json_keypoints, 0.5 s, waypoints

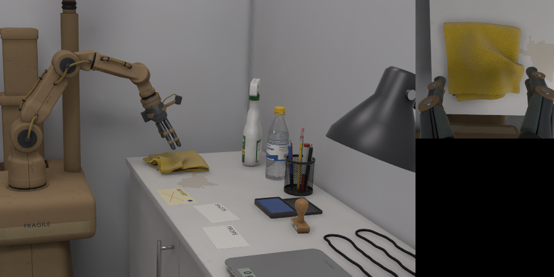R 40 426 940, -2 43 -90, 100 5 0, 106, tips 0 -65 121, 10 64 122, -10 66 121. Camera 1856 -67 1414, -92 31 -24, 32 95 3
{"arm": {"points": [42.9, 374.6, 1048.2, -22.7, 422.7, 939.8, 103.1, 428.6, 939.4], "thumb": [0.0, -64.8, 120.9], "index": [9.7, 64.3, 121.6], "middle": [-9.7, 66.3, 121.1]}}

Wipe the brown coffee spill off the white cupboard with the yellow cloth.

{"arm": {"points": [44.1, 362.7, 1128.4, -21.6, 410.7, 1020.1, 104.2, 416.5, 1019.5], "thumb": [0.0, -63.4, 122.7], "index": [9.7, 62.7, 122.7], "middle": [-9.7, 62.9, 123.0]}}
